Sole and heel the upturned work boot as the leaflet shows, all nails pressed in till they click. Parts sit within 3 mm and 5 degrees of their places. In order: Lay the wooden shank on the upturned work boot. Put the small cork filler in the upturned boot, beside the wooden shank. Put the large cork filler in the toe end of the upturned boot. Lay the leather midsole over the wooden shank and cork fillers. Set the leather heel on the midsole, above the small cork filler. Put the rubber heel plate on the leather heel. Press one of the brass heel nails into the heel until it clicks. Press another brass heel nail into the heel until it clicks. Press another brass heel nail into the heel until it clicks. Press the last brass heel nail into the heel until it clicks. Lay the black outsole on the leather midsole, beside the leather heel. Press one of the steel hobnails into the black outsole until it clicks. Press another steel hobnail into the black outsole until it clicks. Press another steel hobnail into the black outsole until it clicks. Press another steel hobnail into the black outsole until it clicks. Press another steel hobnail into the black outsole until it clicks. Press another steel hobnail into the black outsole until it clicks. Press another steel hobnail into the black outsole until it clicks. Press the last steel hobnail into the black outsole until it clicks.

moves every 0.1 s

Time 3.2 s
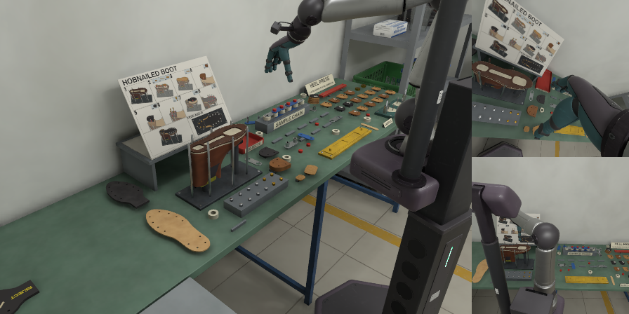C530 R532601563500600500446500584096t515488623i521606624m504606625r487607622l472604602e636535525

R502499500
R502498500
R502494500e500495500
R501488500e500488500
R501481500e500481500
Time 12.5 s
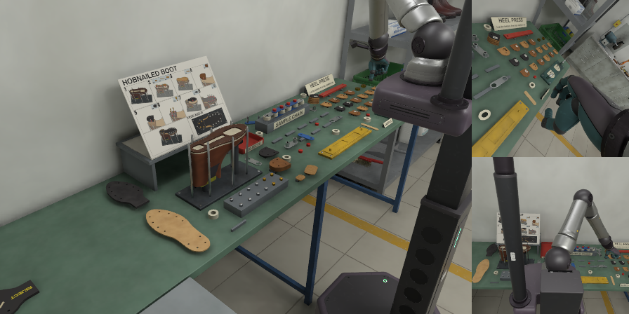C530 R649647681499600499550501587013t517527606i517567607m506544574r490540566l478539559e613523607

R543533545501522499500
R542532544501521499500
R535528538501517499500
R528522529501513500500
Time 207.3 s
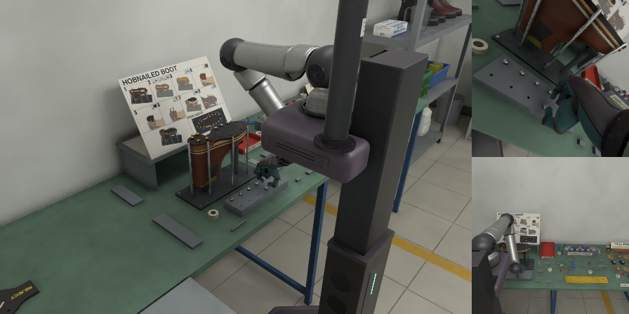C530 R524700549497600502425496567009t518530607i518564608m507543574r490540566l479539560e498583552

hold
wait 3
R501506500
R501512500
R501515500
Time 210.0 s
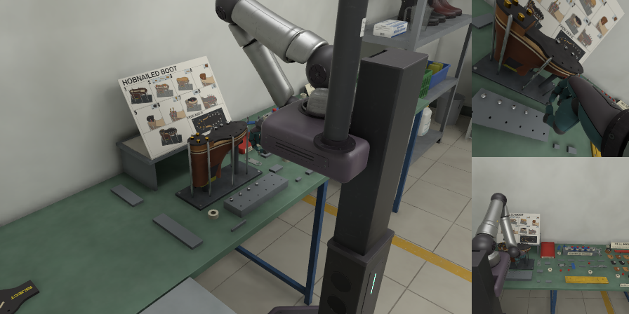C530 R517668558498600503436496576001t518534606i519556608m507544567r490542559l478541554e496545544

R477437526500513501500
R478444527500512500500l501500501
R479453527500510500500
R483470525500508500500
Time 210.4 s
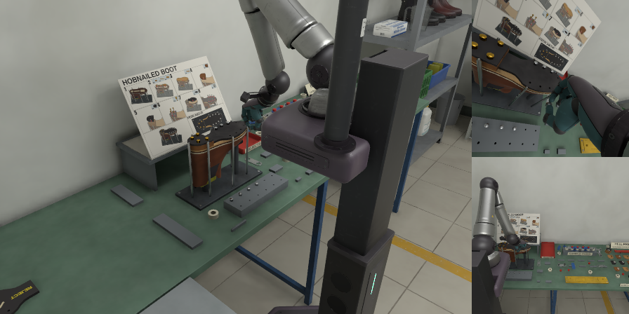C530 R509650566498600503446496584001t518534606i519556608m507544568r490541560l479541555e504519530

R486485523500506500500
R486499530500507500500e498501498
R483506540500508500500e493510506
R480511551500510500500e490518513
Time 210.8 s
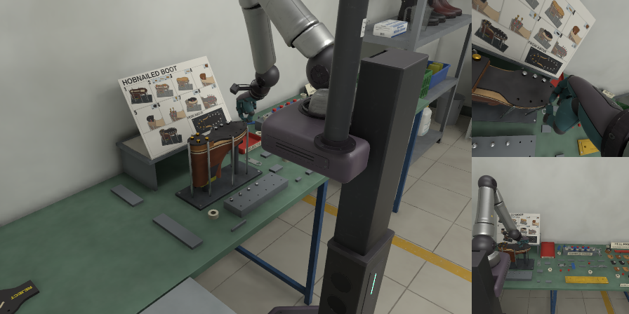C530 R503650577499600503454497589001t518534606i519556608m507544568r490541560l479541555e506516528

R480514556500511500500e490522517
R483513550501510500500
R488510538501507501500
R493505521501504500500t500502499
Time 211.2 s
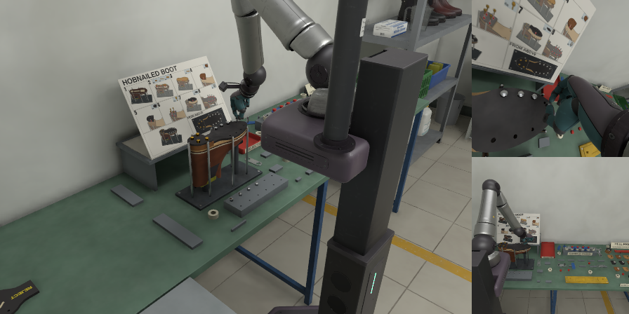C530 R497654593499600503463497593001t518534606i519556608m507544568r490541560l479541555e503522533

Rm500500499l500500499
R500500502500501500500t500501499i500498499
Rm499500500
Rl500500501
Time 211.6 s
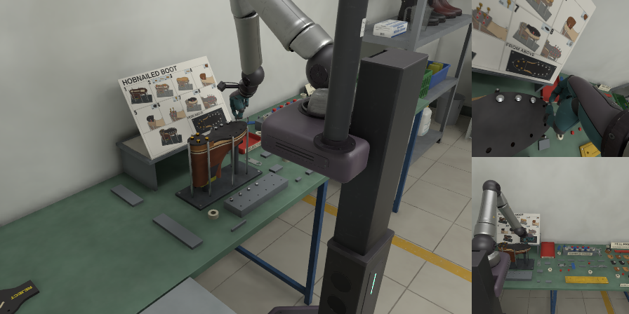C530 R497654594499600503464497593001t518534606i519556608m506544567r490541560l478541554e502523534

hold
R501501500
R501502499
R502504499
R502505499
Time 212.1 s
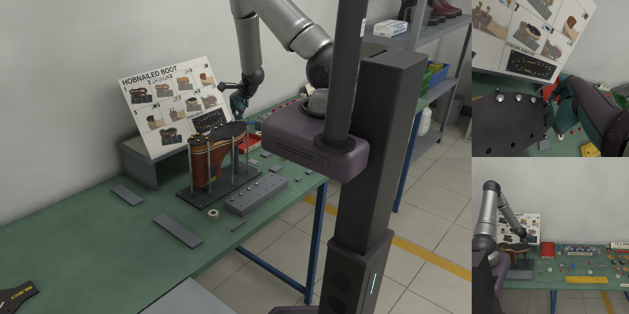C530 R497655594499600503464497593001t518534606i519556608m506544567r490541560l478541555e502524534

R501505500
R500504500
hold
hold
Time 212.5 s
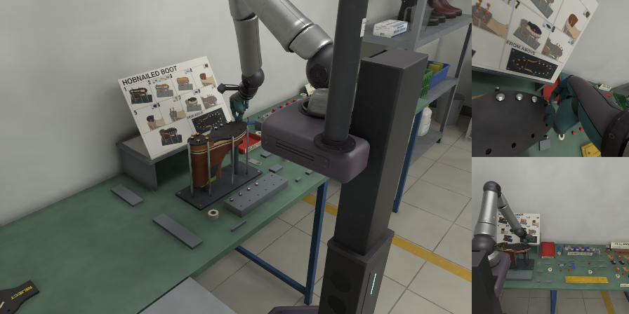C530 R497656594499600503464497593001t517534606i518557608m506544568r490541560l478541555e501525534

hold
Rt501503498i501496498
R501502500t501510495i502490495
R501503499t502518489i504482489l501500499
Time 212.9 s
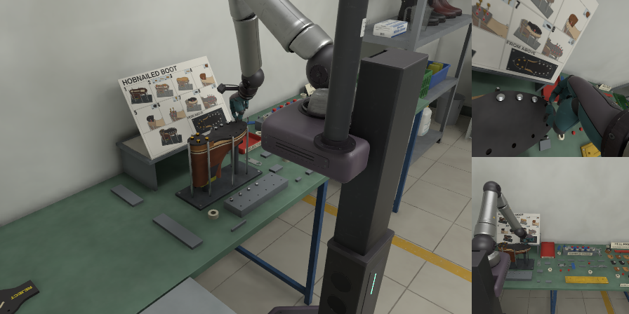C530 R497656594499600503464497593001t518534606i519557608m506544568r490541560l478541555e501525534

R502505499t503524484i505477483m501500498r500501498l501500498
R502507499t504524483m501500497r500501497
R502509499t504525483i506476482l500501498
R502511499m500501498r500501498l500501498
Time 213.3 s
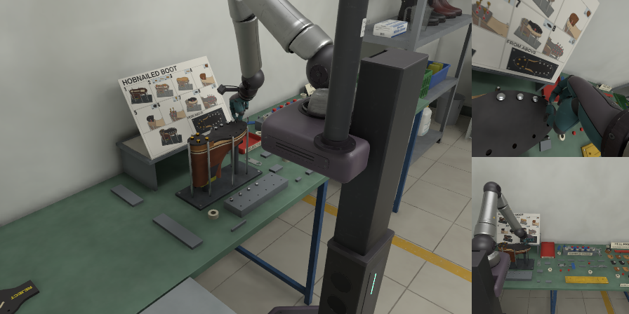C530 R497657594499600503464496593001t517535606i519557608m507544565r490542558l479541553e501526535

R503513498m500501498
R503516498
R503518498
hold
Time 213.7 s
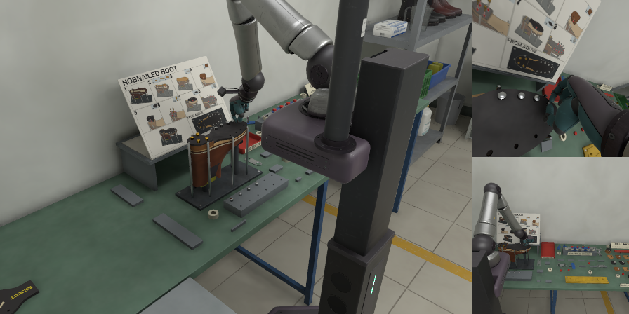C530 R497659594498600504464496593001t517535606i518557608m507545563r490543557l478542551e500528535

hold
hold
R502507499
R501502500t502519489i504480488
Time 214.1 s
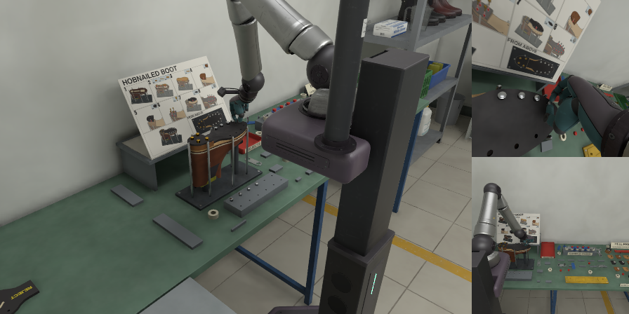C530 R497659594498600504464496593001t517535606i518557608m507545563r490543557l478542551e500528536

R501499500t501507497i502492497
R501496499t500499500i500501500
R501486498t500496501i499503500
R502475495t500495501i499506500
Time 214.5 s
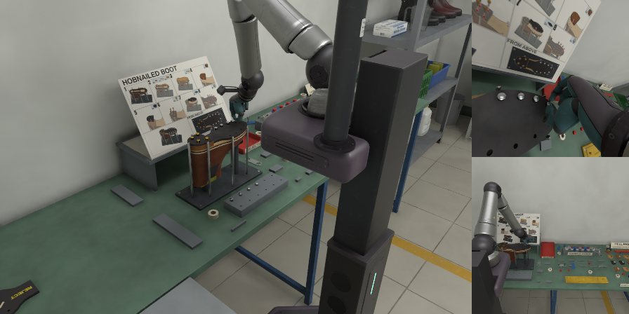C530 R497657594499600503464497593005t518532606i518559608m507545563r490543557l478542551e501526535

R505475482500498500500t500497500i499506500m500499503r500499502l500499501
R508483467500496500500m500499507r500498504l500498504
R511495450500493500500m500498507l500499503
R512503439500491500500m499500506l501499506e487498480
